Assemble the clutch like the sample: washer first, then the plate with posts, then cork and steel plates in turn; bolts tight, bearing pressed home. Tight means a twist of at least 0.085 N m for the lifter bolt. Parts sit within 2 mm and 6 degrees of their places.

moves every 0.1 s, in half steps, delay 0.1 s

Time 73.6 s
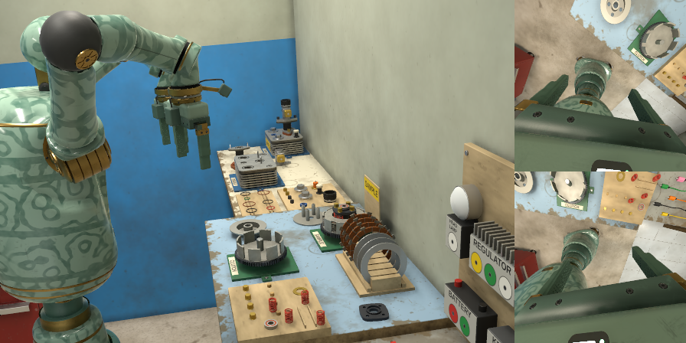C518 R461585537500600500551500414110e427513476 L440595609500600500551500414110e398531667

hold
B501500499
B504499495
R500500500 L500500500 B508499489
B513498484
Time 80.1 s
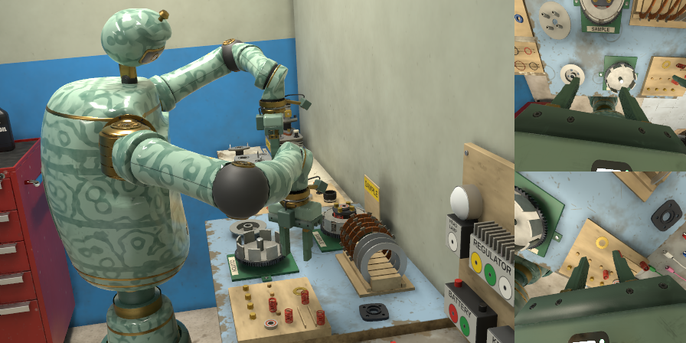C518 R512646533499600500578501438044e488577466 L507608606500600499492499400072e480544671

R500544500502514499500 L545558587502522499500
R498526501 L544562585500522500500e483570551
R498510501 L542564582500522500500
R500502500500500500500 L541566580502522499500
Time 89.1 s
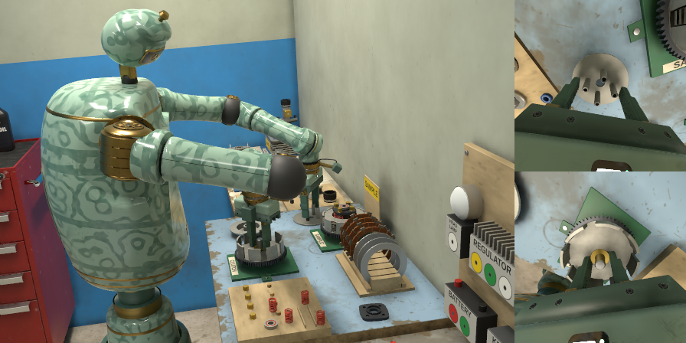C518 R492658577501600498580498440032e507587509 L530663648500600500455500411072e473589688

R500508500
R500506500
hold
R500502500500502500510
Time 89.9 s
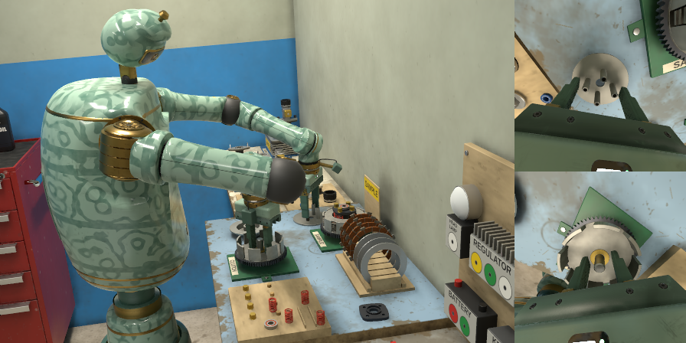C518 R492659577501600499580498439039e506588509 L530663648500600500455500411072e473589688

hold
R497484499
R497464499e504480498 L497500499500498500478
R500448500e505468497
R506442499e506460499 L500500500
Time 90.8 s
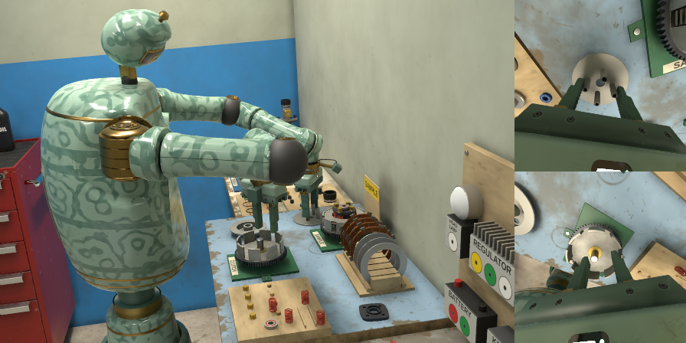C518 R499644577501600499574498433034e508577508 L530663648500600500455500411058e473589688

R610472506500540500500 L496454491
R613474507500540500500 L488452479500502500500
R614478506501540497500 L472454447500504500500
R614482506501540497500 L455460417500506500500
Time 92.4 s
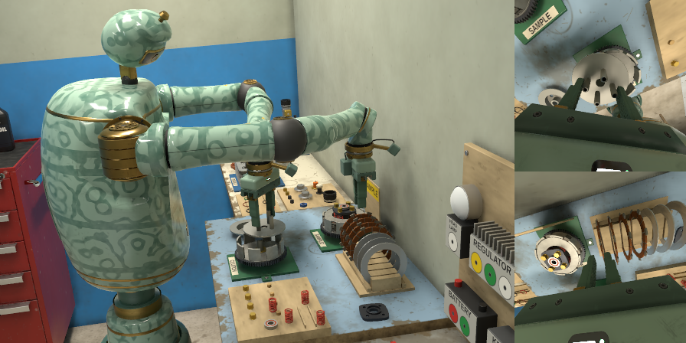C518 R557634579500600499513499401016e509572526 L494640583500600501443501418058e491573653

L489508483
L496512495
hold
hold
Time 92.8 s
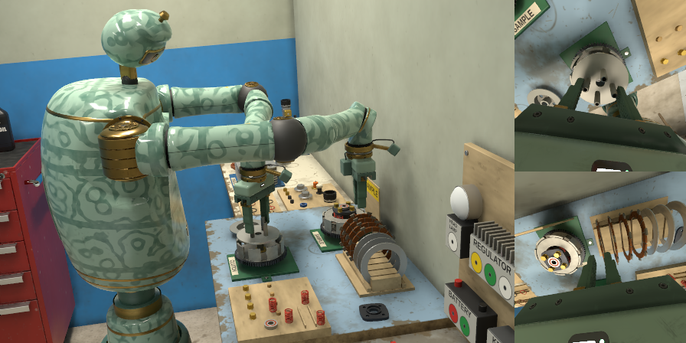C518 R557634579501600499513499401016e509572526 L491642578500600500442500418058e492574648

L500498500
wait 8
R497500499 L498500501
R499502498 L502504504
R499506498 L502506504
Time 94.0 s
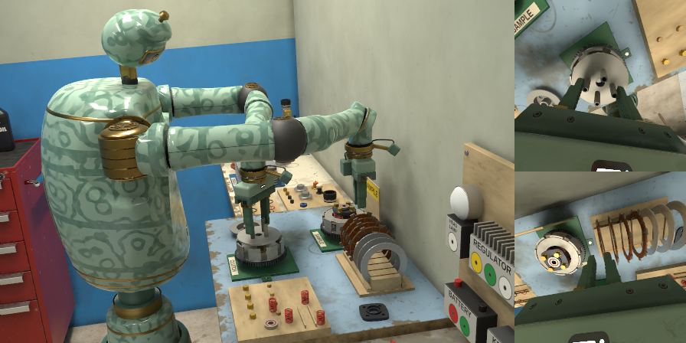C518 R557634579501600499513499401016e509572526 L491643578500600500442500418058e492574649

R499508498 L502506504
R500510496 L501508502500498500500
R500508496 L500508500
R499508498500502500500 L498508501
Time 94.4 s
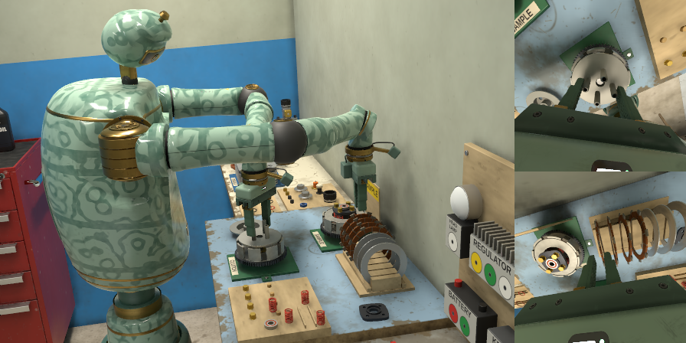C518 R557635579501600499513498401016e509574525 L492644579500600500442500418058e491575649

R499508498 L498510501
R499510498 L498510501
R499510498 L500508500
R499510498 L500508500
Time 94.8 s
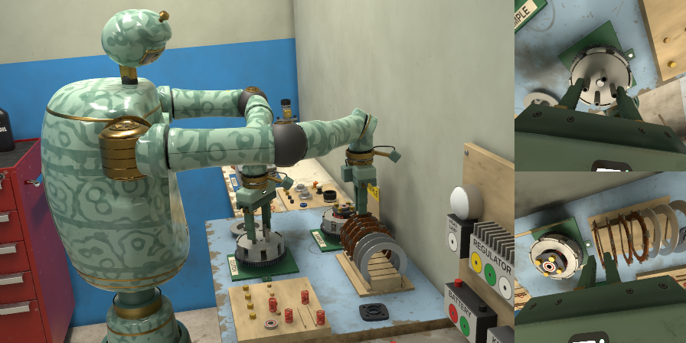C518 R557638578500600499512498401016e509575525 L492647579500600500443500418058e491577649

R500510500 L497508499
R498508501 L497508499
R498506501 L500510500
R500504500 L500510500
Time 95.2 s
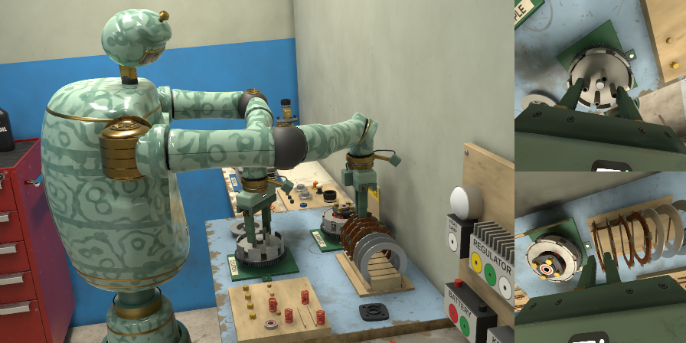C518 R557640578500600498512498401016e509576526 L492649579500600500443500418058e491579649

R500502500 L498508501
R497500499502500499484 L498506501
R497498499 L498506501
L499504498
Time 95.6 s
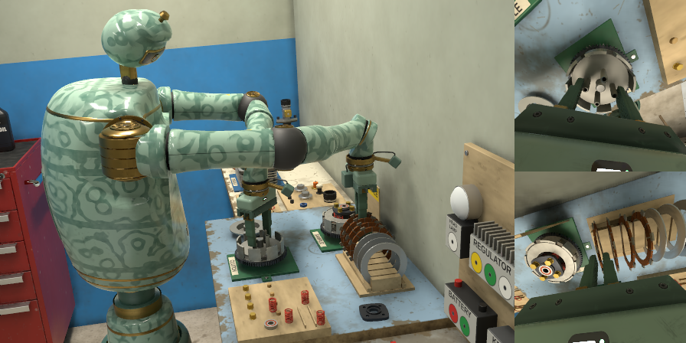C518 R557641578501600499512499401002e509577525 L492652579500600500443500418058e491580649

hold
L498500501500500500511
hold
hold
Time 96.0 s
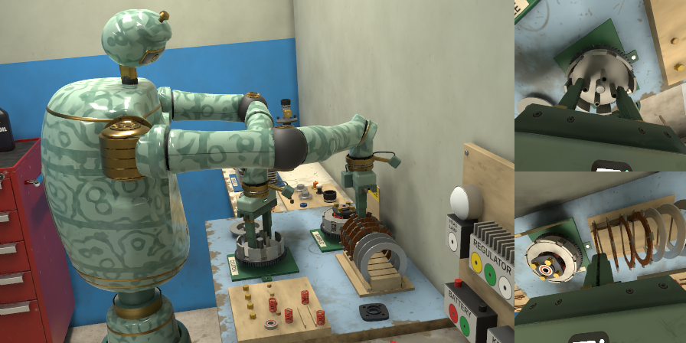C518 R557641578501600499512499401002e509577525 L492652579500600500443500418058e491581649

hold
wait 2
R500480500 L500482500
R498458501 L500462500e501480506
R493428499498496501500 L501440502492502497500
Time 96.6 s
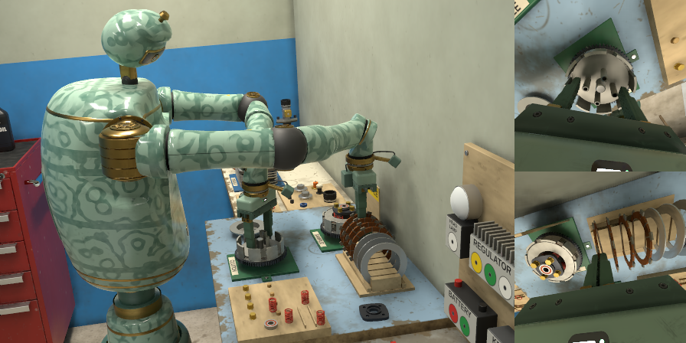C518 R557640578501600499512499401002e509576525 L492651579500600500443500418069e491580649

R481406498498490501500 L503422505480502496500
R457406494498478501500 L508412512462502494500
R436424491498466501500 L512410516445502492484
R437448491501466502500 L514412520439502490500
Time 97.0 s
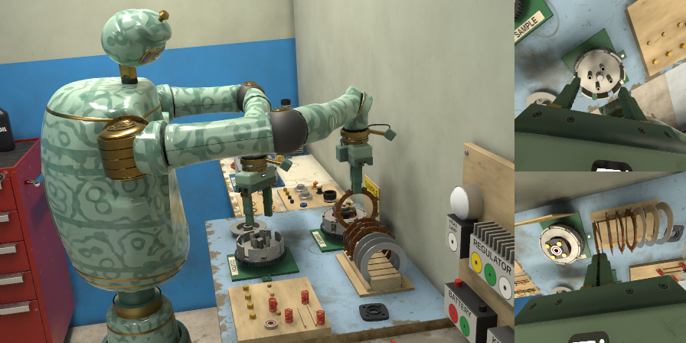C518 R553622578501600499521498402002e509566520 L493635580503599485442489419069e489574660

R446472491501470502500 L514420520441502489500
R451488491508452503500 L512438516451502491500
R449494492518430500500 L508458512466502494500e454538552
R447498488525414497500 L505474506479502497500
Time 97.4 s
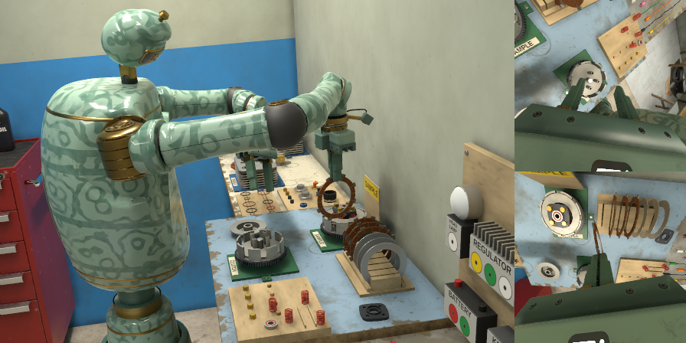C518 R540614576501600501549501413002e508562510 L496618585509583446439461431053e477582684

R447498488530406492500 L503484501487500497500
R446500491531402487500
R446502491531402482500e480572441 L500498500497500499500
R449502492533406477500e474574448
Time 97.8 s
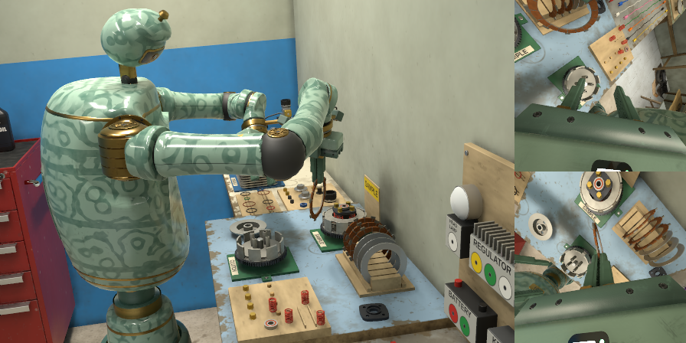C518 R529614575498598522594509466002e505574496 L497614586510577437437455436053e473586689

R451500491533408473500e469572451
R451500491534410465500
R451502491536412460500
R453500490536414456500
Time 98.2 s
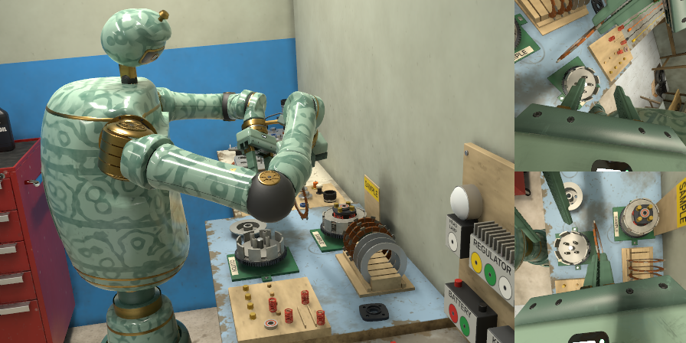C518 R517615573495590543593488536002e498590485 L497614586510576436437455436053e472586689

R453500490538416450500
R452500492538420446500
R454500492539426443500
R462500492533440448500
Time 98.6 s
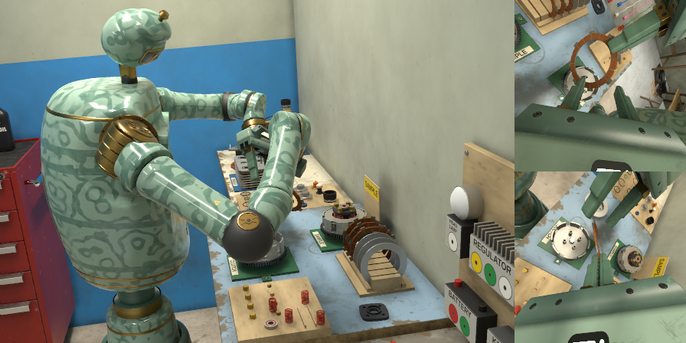C518 R507615571492577563543446572002e487604476 L497615586510577436437455436053e472586689

R470500493526456458500e456546488
R479500497517470472500
R487498500511482481500
hold
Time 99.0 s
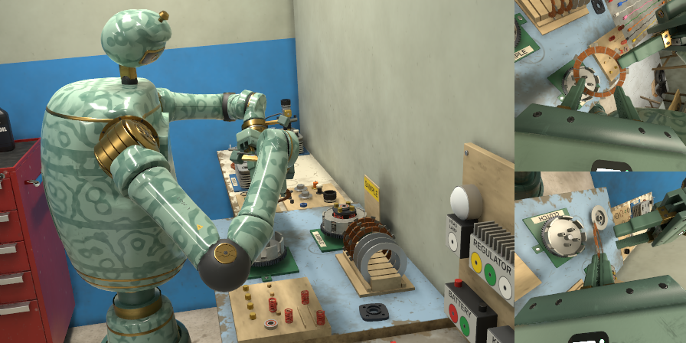C518 R500615570490567574496426567002e477614473 L497615586510577436437455436053e472586689

R497500499
hold
hold
hold
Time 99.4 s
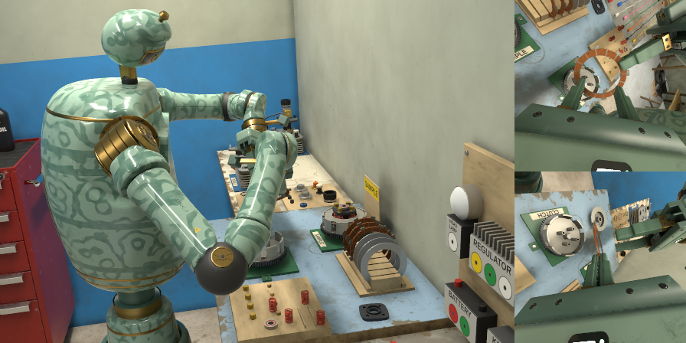C518 R499615570490566575491424565002e476615472 L497615586510577436437455436053e472586689

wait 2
L504508489
L508520480
L507526474499500498500
L506526475
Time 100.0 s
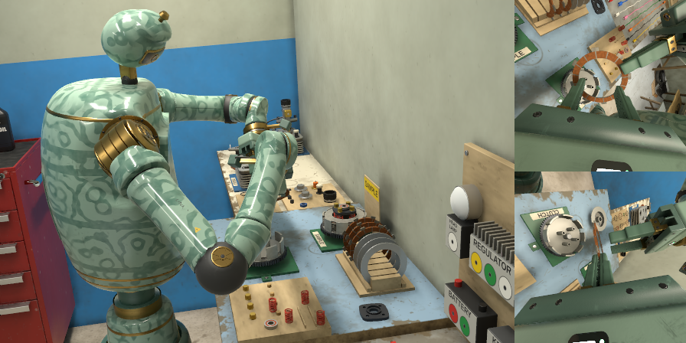C518 R499615570490566575491425565002e476615472 L498618583510577436437455436053e474588687

L504520480
L501514488
L499506494
L499500498500500500514
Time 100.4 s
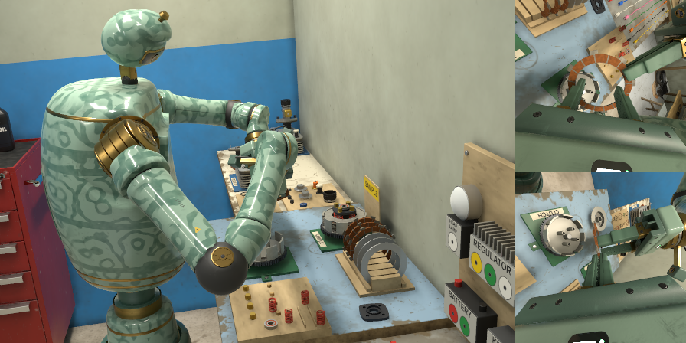C518 R499615570490566575491424565002e476615472 L499621579510576436437455437053e475591683

hold
hold
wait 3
R500500500500500500514
L500500500
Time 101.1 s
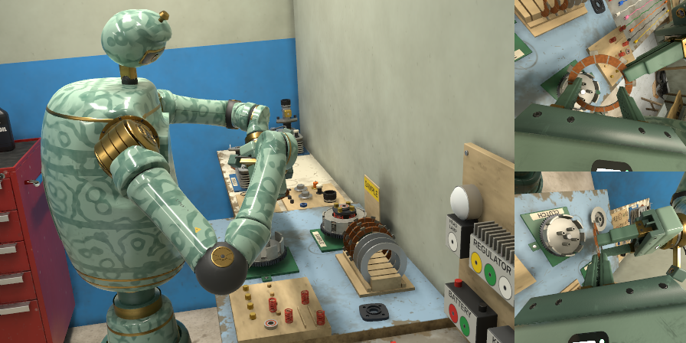C518 R499615570490565575491424565002e476614472 L499622579510576436437455436065e476591683

hold
hold
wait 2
R499492494
R502482481
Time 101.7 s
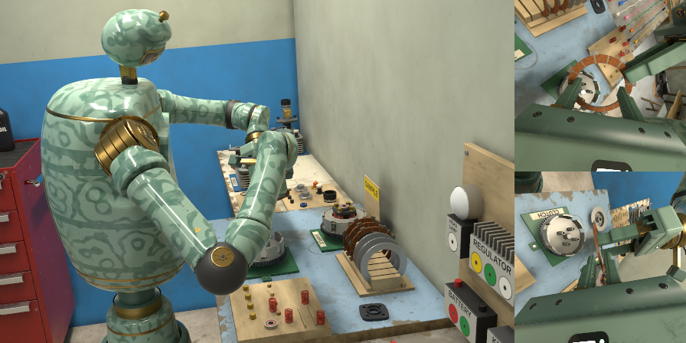C518 R499615570490566575491424565016e476615473 L499622579510576436437455437065e475591683

R508474467497502504500 L496504500506498504500
R516468456494510510500 L492516497518492509500
R531474458486526527500 L487532497535484516500
R551490468474548546500 L481548498549474523500
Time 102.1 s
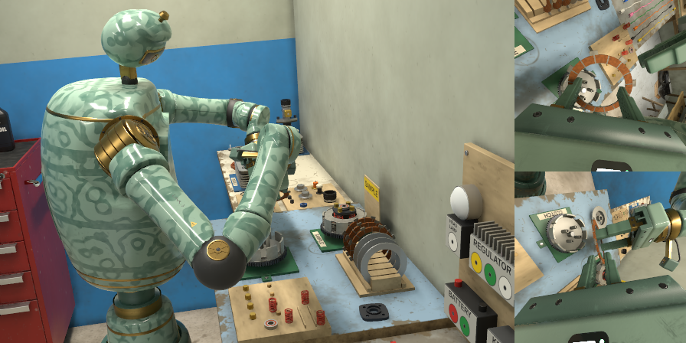C518 R501610564490567574496426567016e476608467 L498623579509580441440457432065e478589681

R564502475466566559500 L478560500559468525500
R567508483463574561500 L477568503562466521500
R565514486464578558500 L481564503554470514500
R564516491466582553500 L486554503538478508500
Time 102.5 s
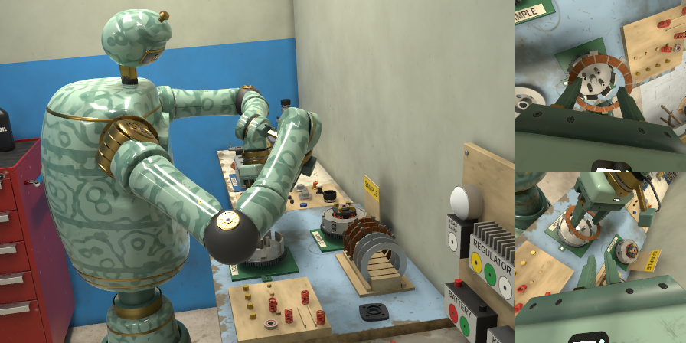C518 R514610557491578561554452569016e484596467 L494636578503598480464483408064e489577661

R564516493466584548500 L490540503522486505500
R564518495466586544500 L495526503510494502500
R563520496466588539500 L498514501
R562520494468590534500 L499506498500500500500
